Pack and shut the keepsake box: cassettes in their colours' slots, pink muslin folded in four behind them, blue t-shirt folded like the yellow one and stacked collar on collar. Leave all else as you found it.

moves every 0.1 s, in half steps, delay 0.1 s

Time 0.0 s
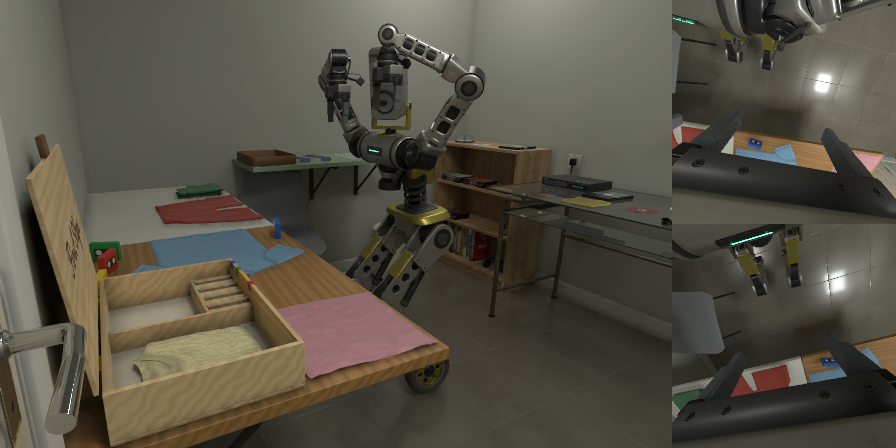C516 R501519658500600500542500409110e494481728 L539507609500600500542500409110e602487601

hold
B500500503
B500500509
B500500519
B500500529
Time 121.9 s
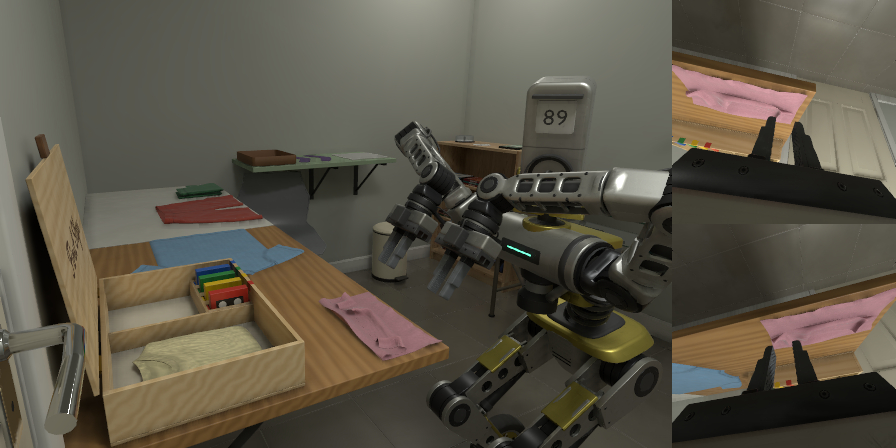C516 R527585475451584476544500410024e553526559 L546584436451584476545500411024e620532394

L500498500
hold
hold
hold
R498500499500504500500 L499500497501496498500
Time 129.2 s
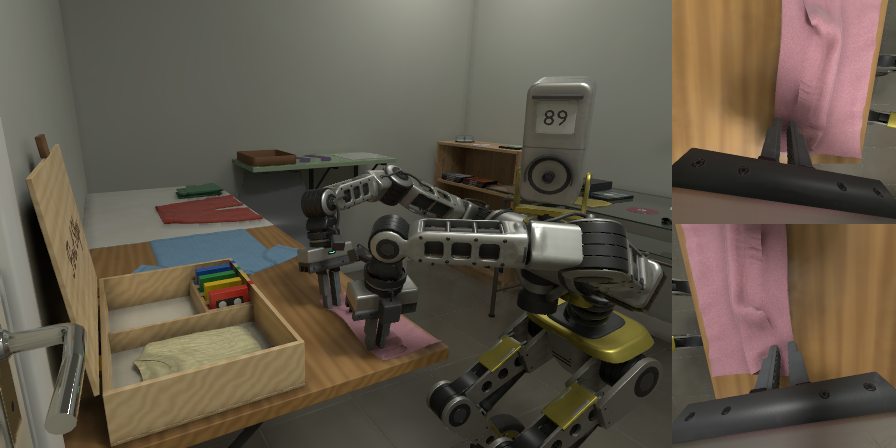C516 R498605462512597481417500444013e535552529 L517605423494598521596500530010e591552399

R502502501501500498504 L502506501500502500507
R504504501 L504506501
R507504504500500500506 L506506502500500500507
R507502504 L508506502
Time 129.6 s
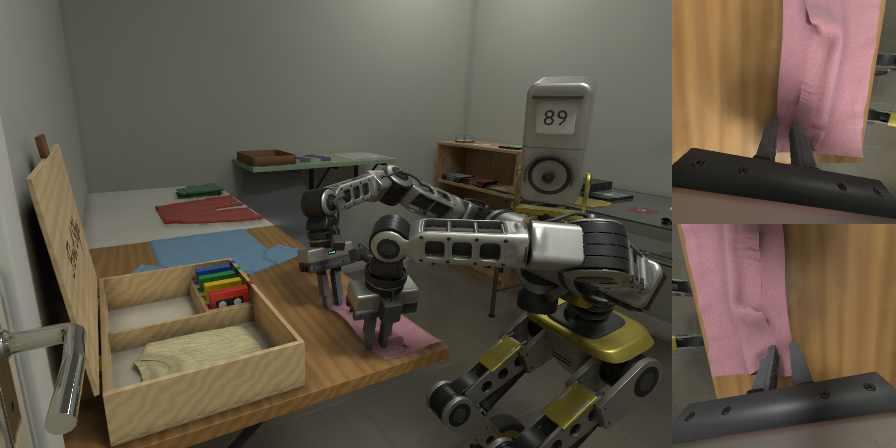C516 R499605462513597481417500444023e535552530 L517605423493598521596500529023e592551399

R505502504500500500507 L510506503500500500506
R505502504 L508504501
R507504504500500500506 L508506501501500498507
R507504504 L508506502
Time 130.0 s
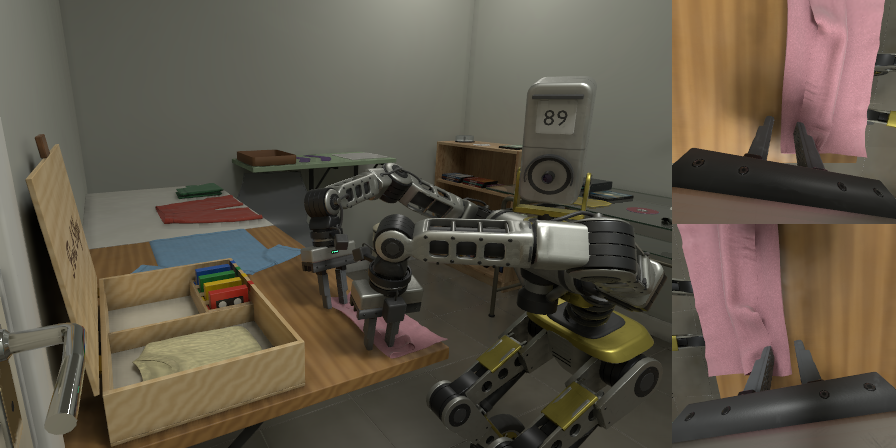C516 R500605463513597481417500444035e535551532 L519605424493597521596500529036e593551397

R506504506500500500507 L508506502500500500506
R504502506 L508506501
R505502504502500501506 L508506501500500500507
R505504504 L508506501
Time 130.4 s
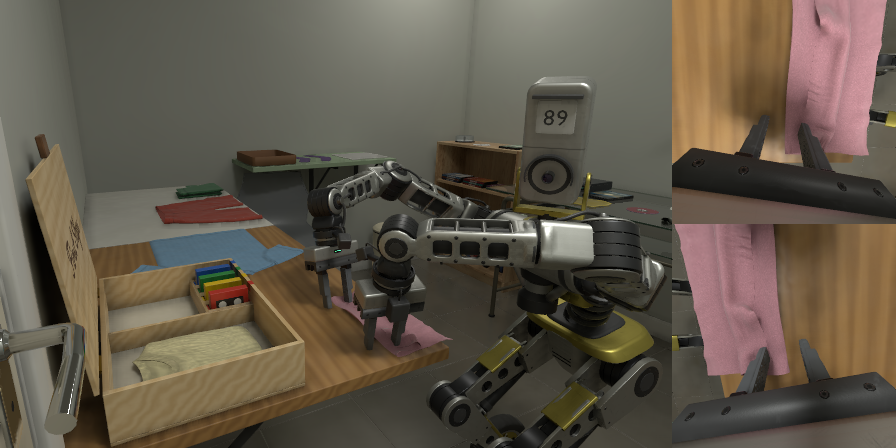C516 R501605464513597481417500444048e535550533 L520605424493597522596500529048e594550396

R505504504500500500507 L508506501499500497507
R507504504 L508506501
R505504504 L506504502500500500500
hold
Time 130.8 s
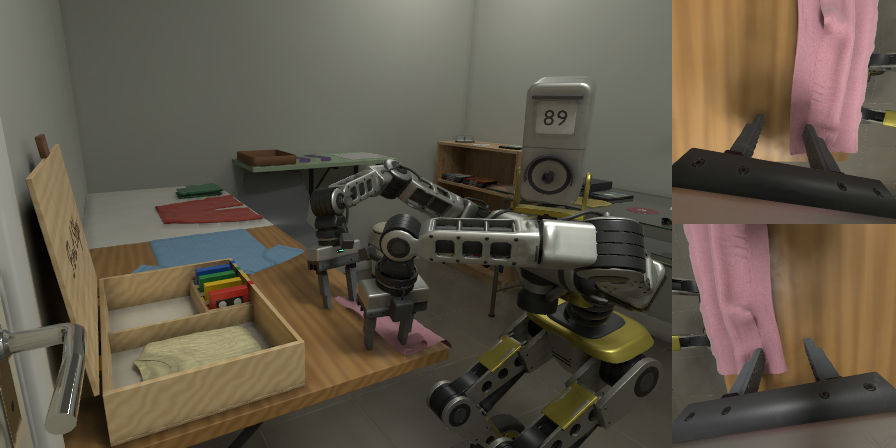C516 R502605465513597481417500444055e535549535 L522605425494597522596500529055e595550396

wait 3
R500498500 L501498498
R500490500 L501492498
R500482500 L500484500
R500480500500500500495 L500480500498498499495
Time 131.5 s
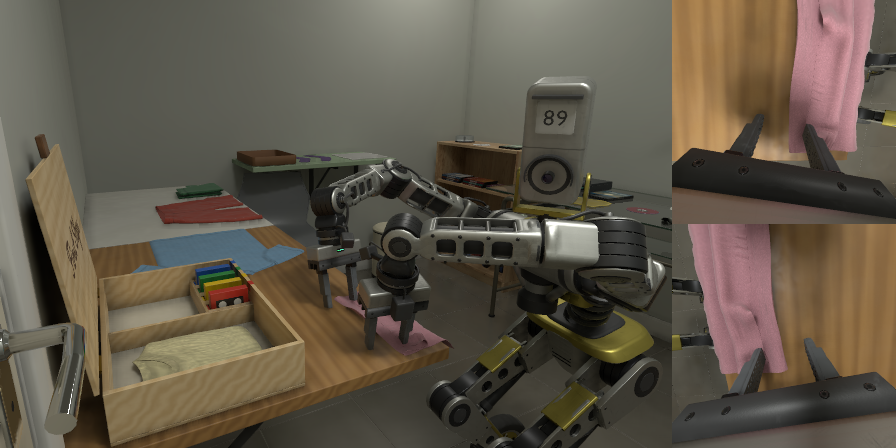C516 R502603465513597482417500444055e536548535 L522604425494597522596500529055e596549396

R499486502504502501500 L501486498496496499500
R499492502507504504495 L501492498492494498496
R497496503507506504500 L503496497490494497500
R498498506507506504496 L504496495490494497495
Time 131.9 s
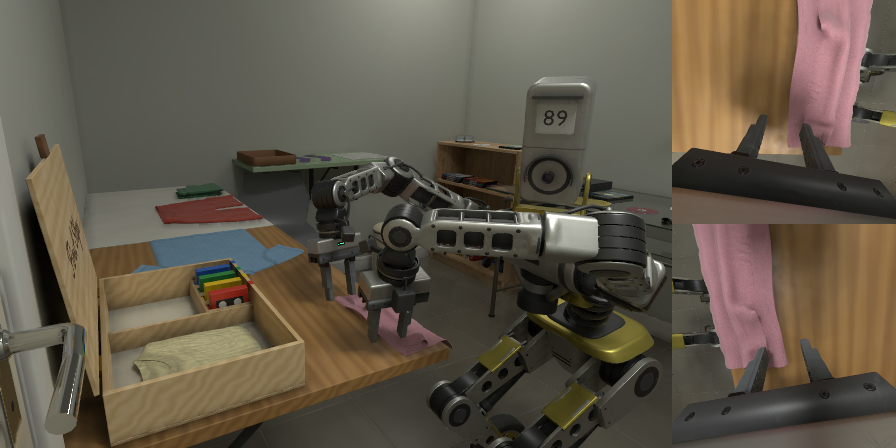C516 R502601465511598485416501446045e537547533 L522601425494598517595500532046e595547398

R498498506509506505500 L506498494490492497500
R499498504509504505495 L506498496490492497495
R498498506509504505500 L506498496491494495500
R497498510509506505495 L508498494491494495496
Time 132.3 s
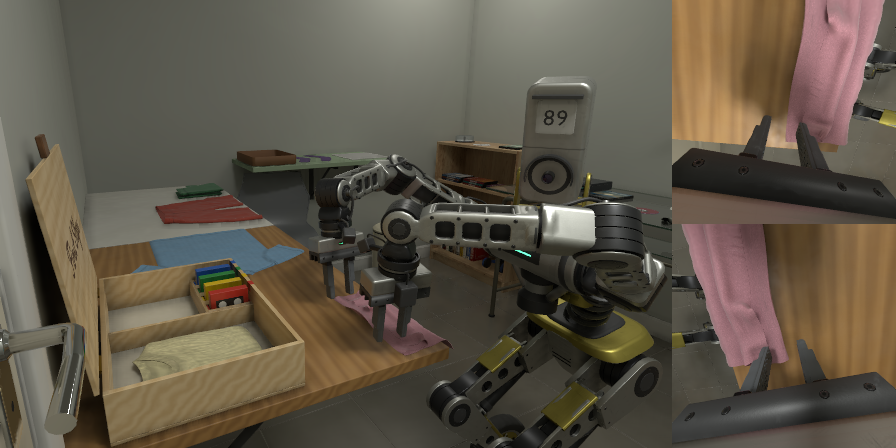C516 R502600467506599491414501450036e538545532 L524600423497600509593499538036e595545400

R499498510509506505500 L511498493492492498500
R499500508507506504496 L511500491492492498496
R499500508507504504500 L509500490492494498500
R498500508507504504500 L508500494492496498500
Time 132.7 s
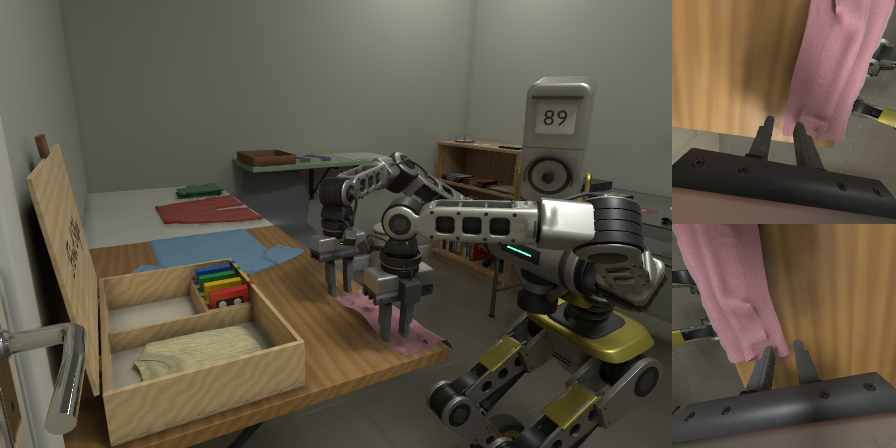C516 R502600469502600497411501453027e539544531 L526600421499600503590500543028e596544400

R498500506505504504500 L508500496494496498500
R500500506503502503500 L505500497496496499500
hold
L501500498498500499497
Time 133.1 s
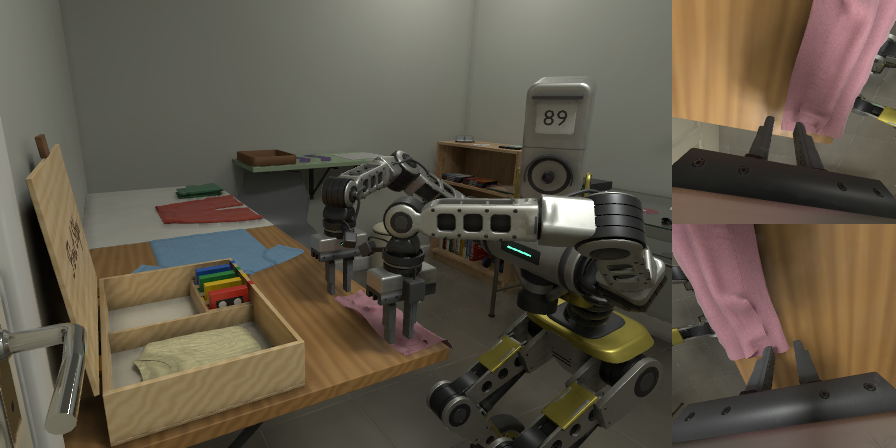C516 R501600470500600500411500455027e540543531 L527600421500600500589500545028e596543401

L500500500498500499497
L500500500500500500500
hold
hold
